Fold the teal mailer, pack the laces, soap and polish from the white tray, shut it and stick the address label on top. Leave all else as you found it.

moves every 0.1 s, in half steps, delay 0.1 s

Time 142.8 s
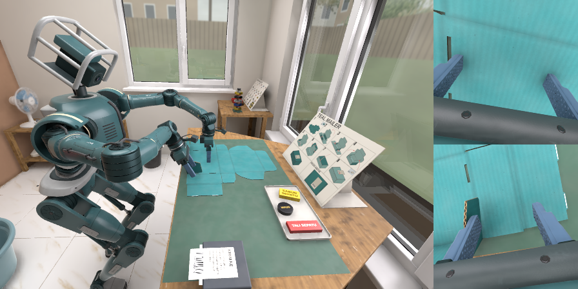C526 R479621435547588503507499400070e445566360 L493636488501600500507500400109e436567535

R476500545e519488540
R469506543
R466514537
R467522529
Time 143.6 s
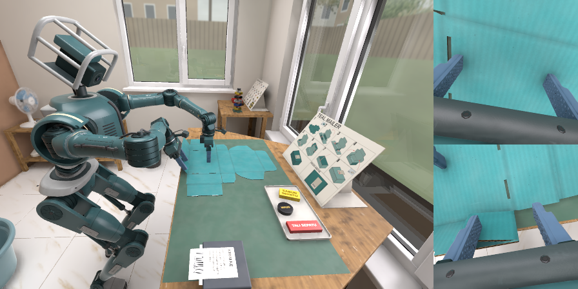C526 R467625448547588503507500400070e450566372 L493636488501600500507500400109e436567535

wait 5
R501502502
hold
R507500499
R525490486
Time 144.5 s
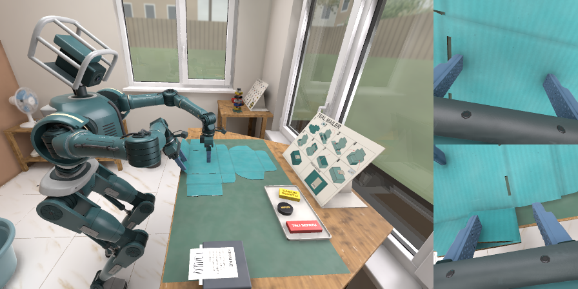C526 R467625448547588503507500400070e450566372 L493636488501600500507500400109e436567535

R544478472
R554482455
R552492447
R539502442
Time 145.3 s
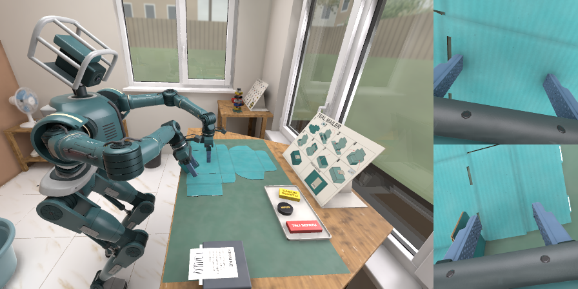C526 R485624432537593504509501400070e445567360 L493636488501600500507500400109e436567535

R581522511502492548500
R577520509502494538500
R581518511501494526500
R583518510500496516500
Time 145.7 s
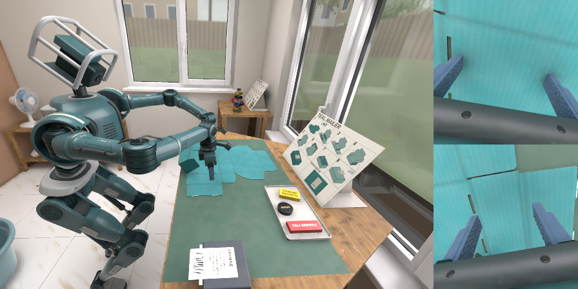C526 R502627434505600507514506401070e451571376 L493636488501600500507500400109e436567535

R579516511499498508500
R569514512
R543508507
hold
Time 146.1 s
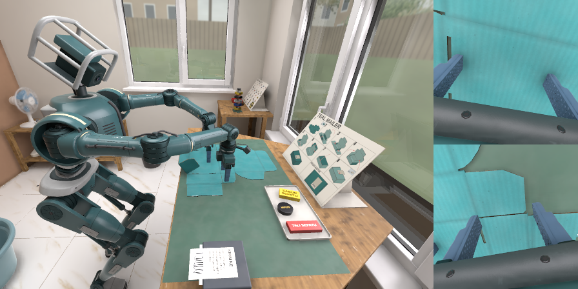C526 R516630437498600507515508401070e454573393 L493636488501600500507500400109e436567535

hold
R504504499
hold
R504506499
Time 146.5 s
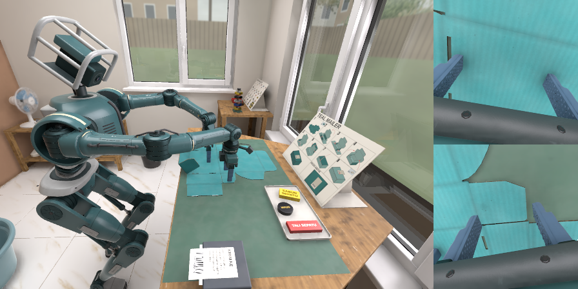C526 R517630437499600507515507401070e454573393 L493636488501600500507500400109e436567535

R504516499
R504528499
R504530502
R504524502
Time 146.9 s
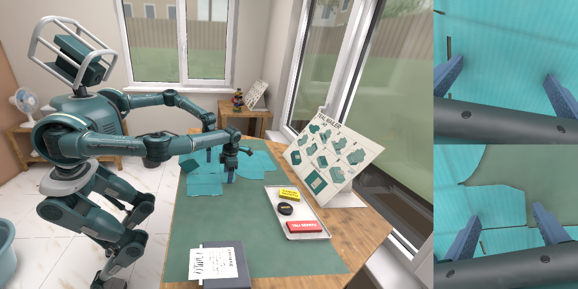C526 R517634436499600507515507401070e454575394 L493636488501600500507500400109e436567535

R503516503
hold
hold
R501508502
R501512502
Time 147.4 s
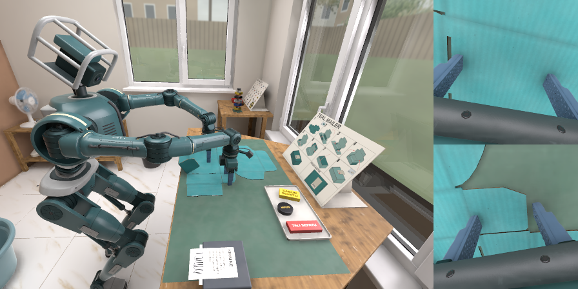C526 R518635436500600506515506401070e454576394 L493636488501600500507500400109e436567535

hold
hold
R502508506
R501506510
R501506520
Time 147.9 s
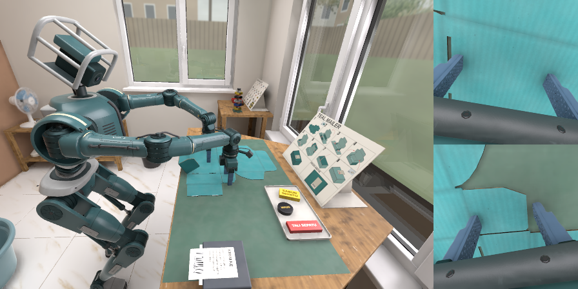C526 R518635437500600506514506401070e454576394 L493636488501600500507500400109e436567535

R501504526503500500500
R501502520504500489500
R500498516507498478500
R499494514509498471500
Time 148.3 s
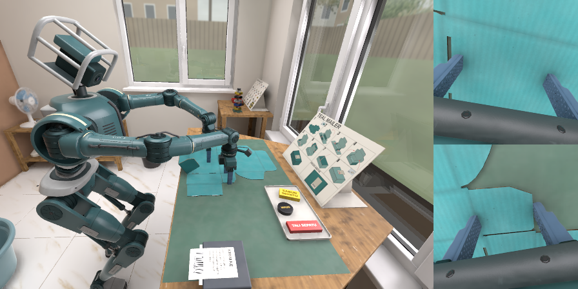C526 R518635438508600506514505401071e454575390 L493635488501600500507500400109e436567536

R500492516508498469500
R500490516508500472500
R502490517509504476500
R505488517509510486500
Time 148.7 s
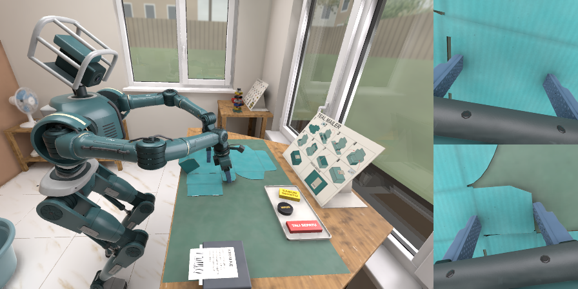C526 R518633439528596509513505401072e452573379 L493636488501600500507500400109e436567536

R506482519513514497500
R503474521518506503500
R500468524524496506500
R497462530530490513500
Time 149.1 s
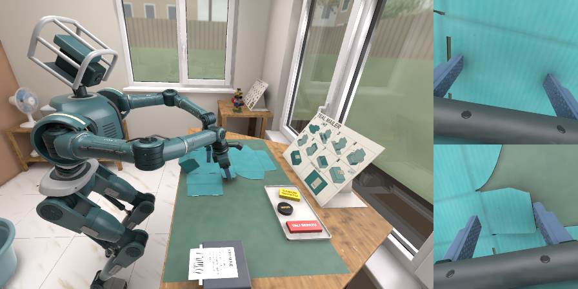C526 R518627440529594516507514401071e452572377 L493636488501600500507500400109e436567536

R498460537533486519487
R500468548528486526500
R502478554519490528480
R503492558511494528500
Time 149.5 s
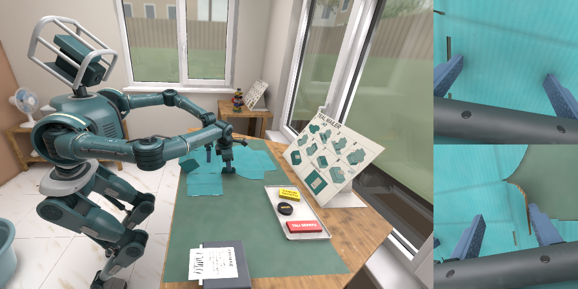C526 R518620449512593535511533406050e453573383 L493636488501600500507500400109e436567535

R500506558505496524486
R500520558503498519500
R501530555502500511500
R501540550
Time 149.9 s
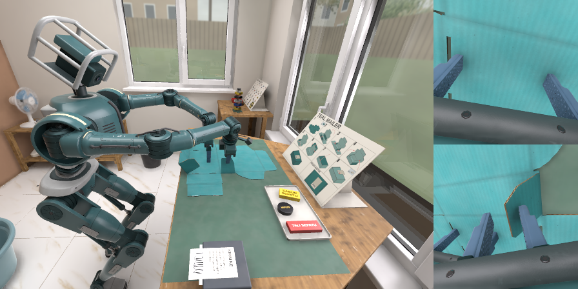C526 R517623460498593537508537408036e454574401 L493636488501600500507500400109e436567535

R501548547500500503500
R502544533
R501534520
R502522506
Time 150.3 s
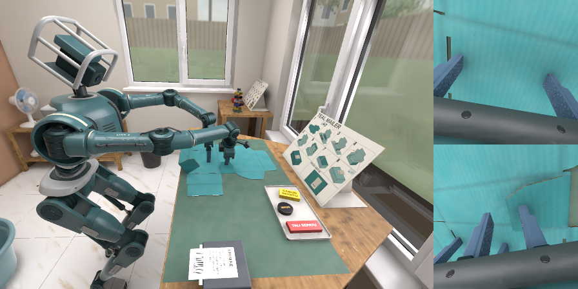C526 R517631467497593537507537407036e453578411 L493636488501600500507500400109e436567535

hold
hold
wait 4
R504484486487500501500
R505460469473500500506 L496530501
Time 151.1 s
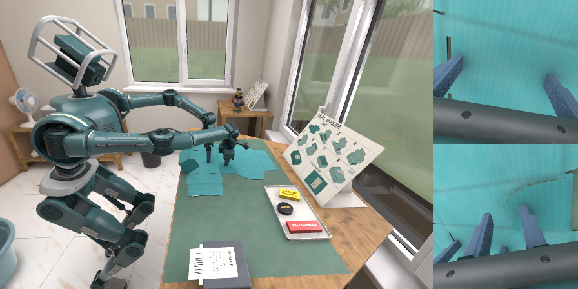C526 R517631468498593537507537407036e453578411 L493636488501600500507500400109e436567535

R502454451466500498500 L496514501
R492468443469500498513 L494494508500504503461
R472484453472500498500 L485472537500502497500
R448496477477500498512 L477450571501500489500
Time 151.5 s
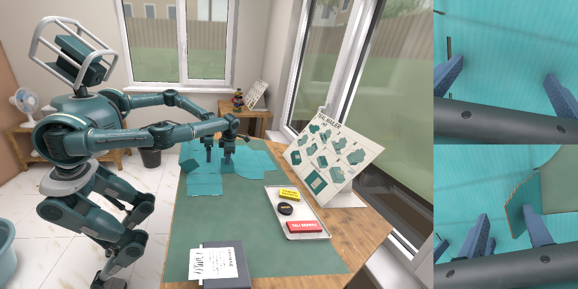C526 R516623457499599515507515401050e454570406 L492635489500600500506500400103e435566539

R431508497483500499500 L470444587501498483500
R427516508489500499517e502486456 L464448587501498483500
R426528525490500501500 L452452582500500482500
R431534539493500501509 L440456574501500480500
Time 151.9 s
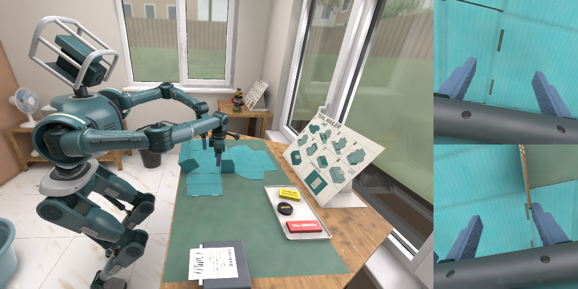C526 R502625457500600503507503400075e454568397 L485623507513599501507500400070e422559559

R445542540494500500500 L433460569501500480500
R466546527 L429464562503500479500
R483552514 L422472550502500475500
R495548504 L414484538502500469500e391514566
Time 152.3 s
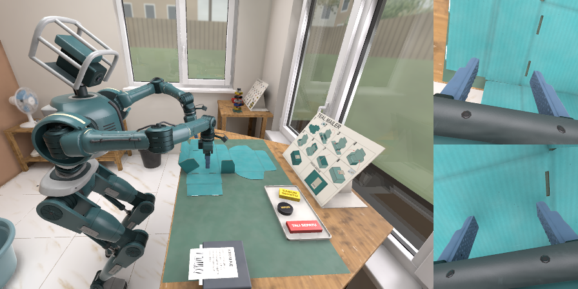C526 R492634464501600499507499400080e454571400 L470615521529596502507500400070e401558576

R500530500 L409496524502500466500e393522554
R500530500 L414512511502500466500
L437548504503500473500
L467576502501500483500
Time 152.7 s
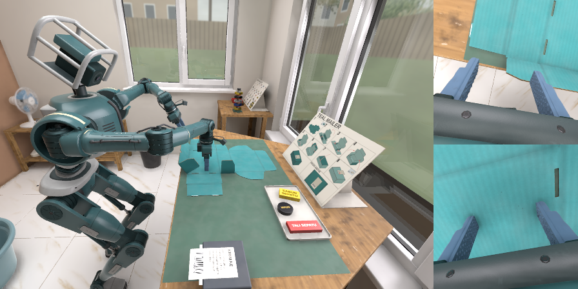C526 R492635464501600501507501400079e454572399 L452615525552585504507500400070e381564585

L492580499
L506566500500500497500
L517544501
L521522503
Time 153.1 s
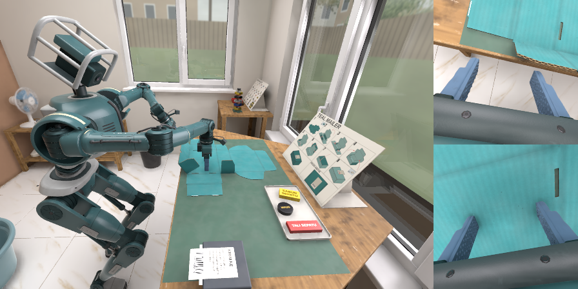C526 R492635464501600501507501400079e454572399 L450630525557582504507500400070e382569586

L532496509
L543480516
L552470513
L554470501500500500500e527476492
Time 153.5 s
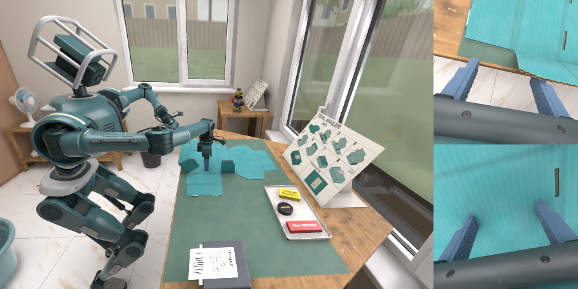C526 R492635464501600501507501400079e454572399 L457628527557582504507500400070e385568585

L555472484e547470480
L552474468e555474478
L543478452e561480473
L531484441e565480465
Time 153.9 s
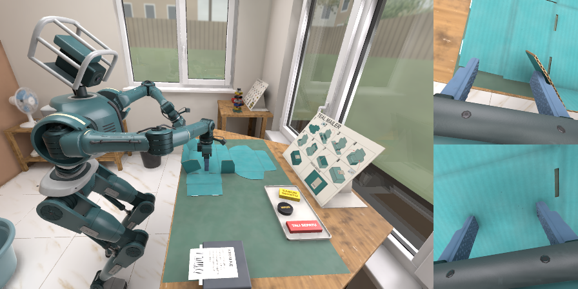C526 R492635464501600501507501400079e454572399 L467622523557582504507500400070e396562580

L514494443
L503500449
L492508454
R500530500 L485514455
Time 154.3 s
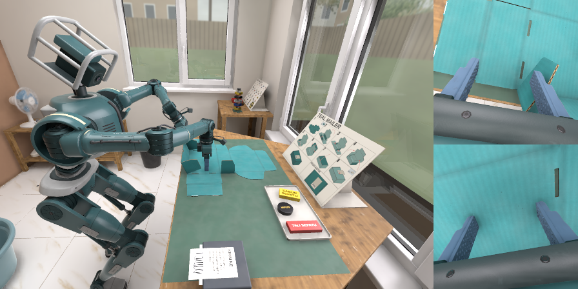C526 R492635464501600501507501400079e454572399 L469620511557582505508500400070e406560574

L479518460
L475522466
L477522477
L483520486
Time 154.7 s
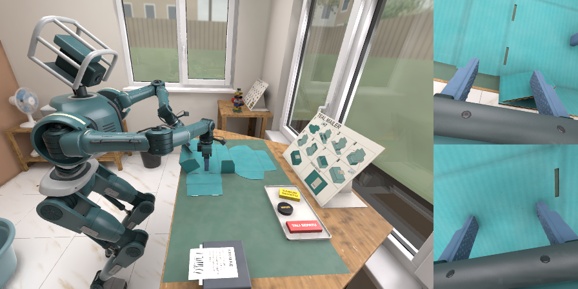C526 R492635464501600501507501400079e454572399 L464623503557582504507500400070e411562570

L491512492
hold
hold
hold
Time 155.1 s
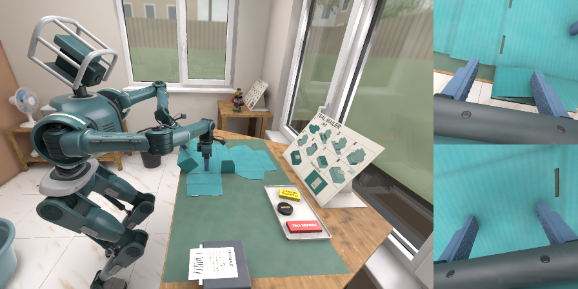C526 R492635464501600501507501400079e454572399 L462625502557582504508500400070e412562569

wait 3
L507500505
L521488518
L539478535
L540478552
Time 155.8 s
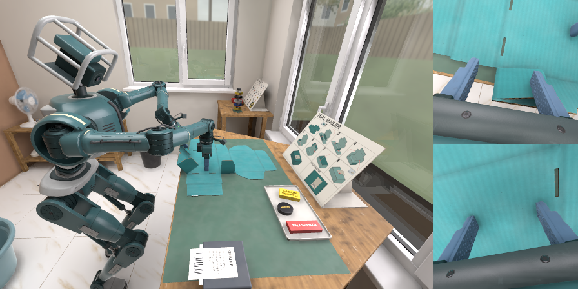C526 R492635464501600501507501400079e454572399 L465623504557582504507500400070e410561571

L533484562
L517496562e453500531
L512508559501500504500e459502526
L537524542498504525500e502498499
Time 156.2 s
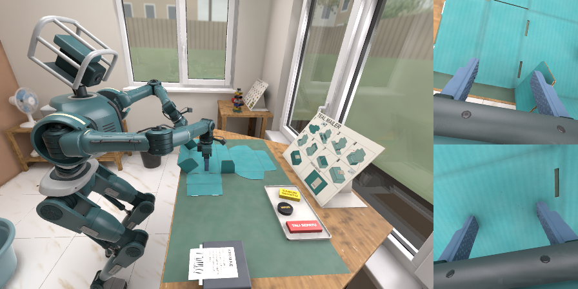C526 R492635464501600501507501400079e454572399 L470619516557582503507499400071e400561578

L571536520495508549500e558488460
L585540506495508558500e586490438
L579532502495508552500e588506431
L575522501495508546500
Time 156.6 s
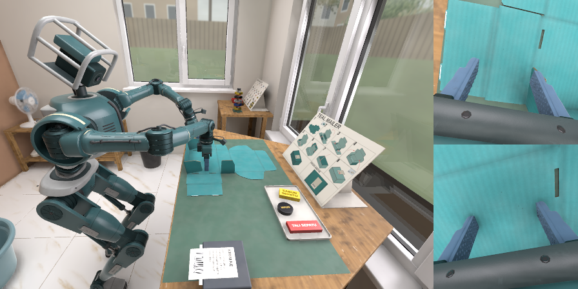C526 R492635464501600501507501400079e454572399 L483625520528596498503497400070e414560568

L572520501495506536500
L575518501495504525500
L576516502497502518500
L577516499499502511500
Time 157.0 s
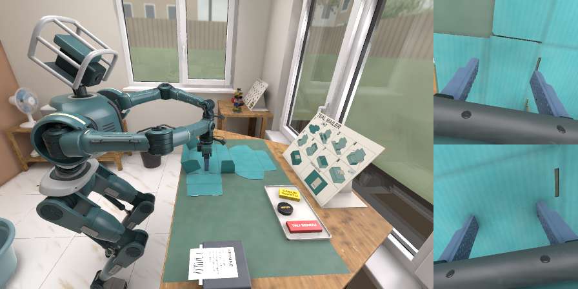C526 R492635464501600501507501400079e454572399 L498628520504600493500493400070e429566550

L575516498
L555512499
hold
hold
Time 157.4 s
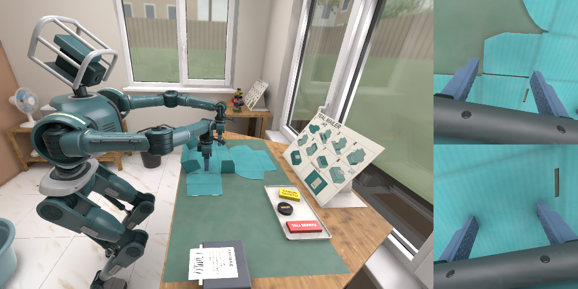C526 R492635464501600501507501400079e454572399 L510630520499600492500492400070e437570535

L505502506
hold
hold
hold
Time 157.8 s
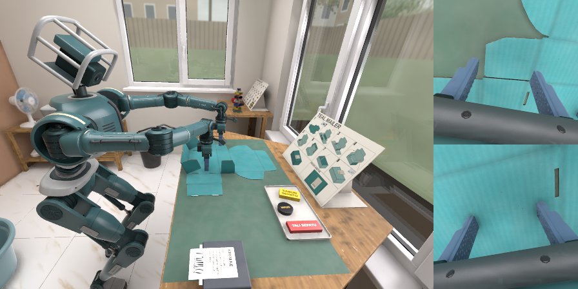C526 R492635464501600501507501400079e454572399 L510630520500600493500493400070e436570536

hold
hold
L504508502
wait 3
L503518503
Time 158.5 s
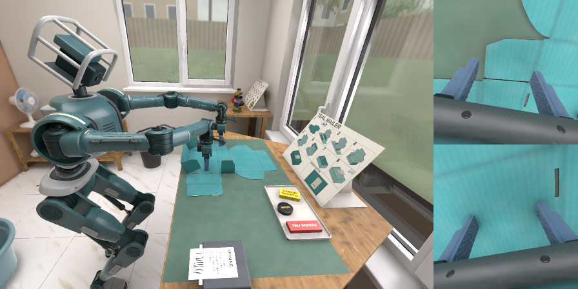C526 R492635464501600501507501400079e454572399 L510631520500600493500493400070e437571535

L502530506500498500500
L501534504
L501526502
L503516497
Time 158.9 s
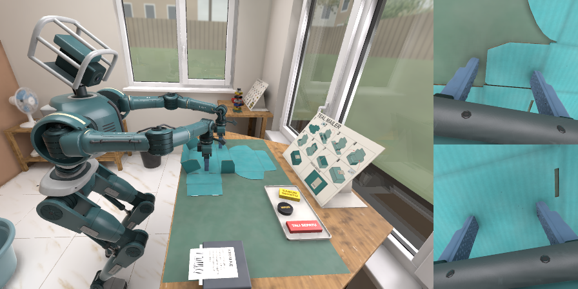C526 R492635464501600501507501400079e454572399 L510635521501600493501493400070e436573536

hold
hold
L503510495
L505510490
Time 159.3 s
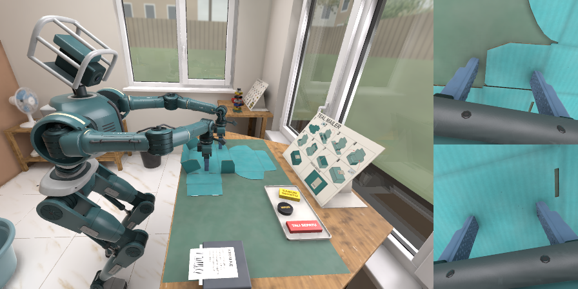C526 R492635464501600501507501400079e454572399 L510636521501600494501494400071e437573535

L504508480
L505508472
L504506478496502490500
L504502489497502479500
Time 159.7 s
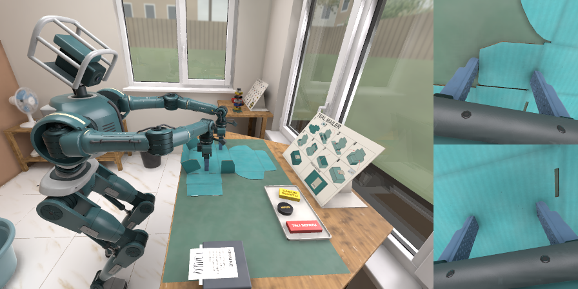C526 R492635464501600501507501400079e454572399 L510636519503600495501495400071e436572536

L504498489495502470500
L504494489495500467500
L505492488496498471500e470476550
L505492488496496477500
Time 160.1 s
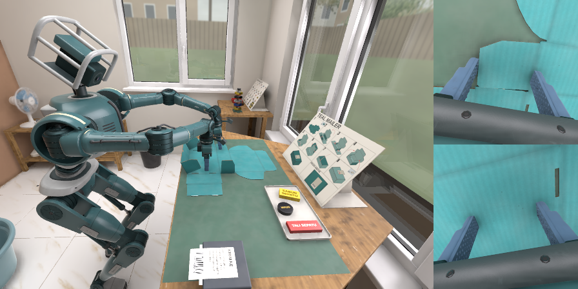C526 R492635464501600501507501400079e454572399 L511634518525597495501495400071e430568550

L507488486492490485500
L508482485489486494500
L508474482484494500500
L504468478476504503500
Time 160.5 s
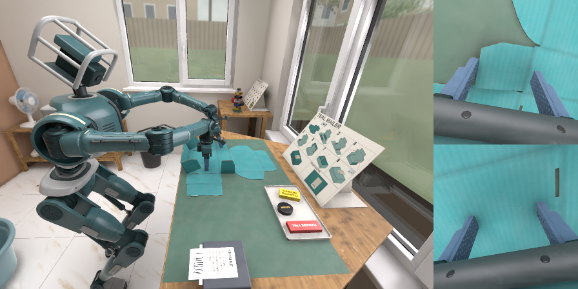C526 R492635464501600501507501400079e454572399 L512630518532595493508489401072e428566553

L503462473468510509500
L502460466465512515487
L505466454470514521500
L508478445477512525476
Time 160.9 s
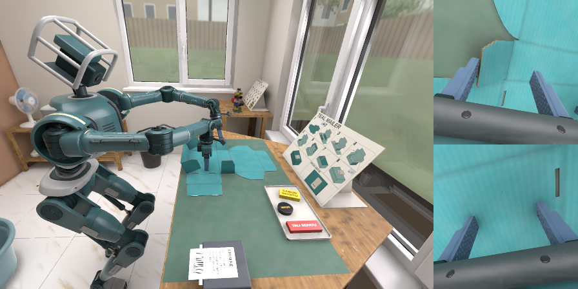C526 R492635464501600501507501400079e454572399 L512622513524593473504471404065e428567553

L510494441486508526500
L510506441491504524485
L507520441495502518500
L506530447496500511500
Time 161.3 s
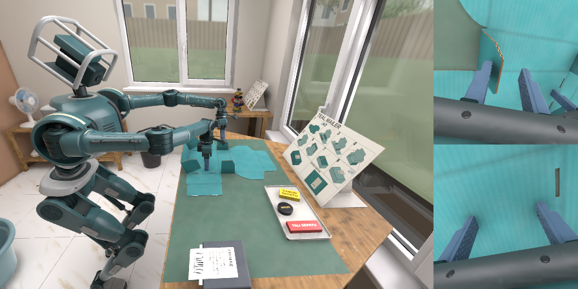C526 R492635464501600501507501400079e454572399 L513622500505593463506463407036e437570534

L508540451
R499530498 L506550455500500503500
L504546468
L504536483
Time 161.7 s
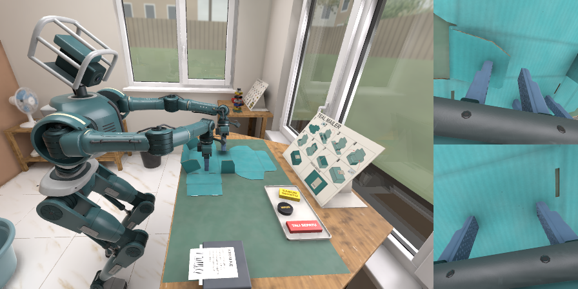C526 R492635464501600501507501400079e454572399 L514630491503593463507463407036e439575526

L503520495
hold
hold
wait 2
L502486514513500502500
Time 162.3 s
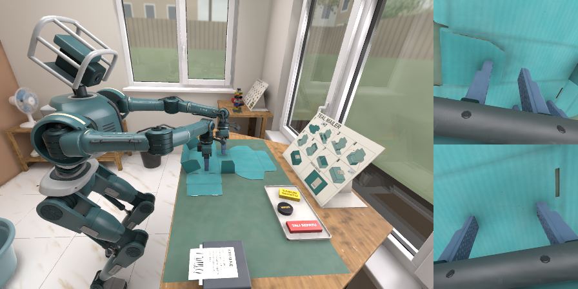C526 R492635464501600501507501400079e454572399 L514631490503593463507463407036e439576525

L504462531525498502497
L513456555534498494500
L522468568538498488487
L535488568534496481500
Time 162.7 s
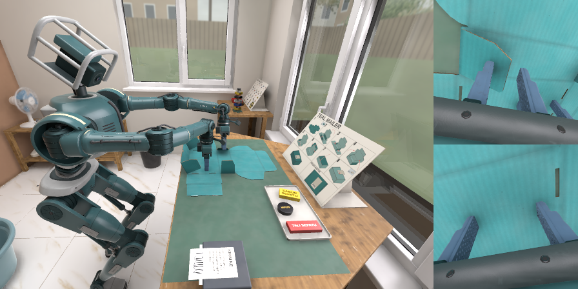C526 R492635464501600501507501400079e454572399 L515624498506598482507481402029e439568525

L544500557527496476485
L548506543520498480500
L546506529514500485486
L527510513506500492500
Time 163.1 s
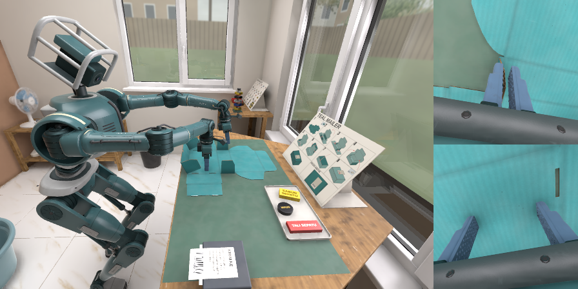C526 R492635464501600501507501400079e454572399 L522623508519598499508497400008e439567525

L505508506502500496500
L489504502
L482498500
L475490498502500499500
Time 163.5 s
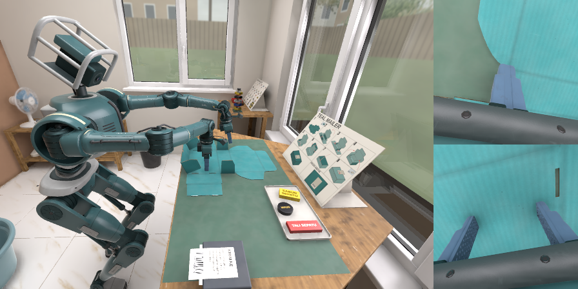C526 R492635464501600501507501400079e454572399 L524624510523597502508500400000e438566528

L466482498500500497500e478458557
L454478495500500497500e472456562
L444480496500500497500e469462565
L437486494500500497500e465466563
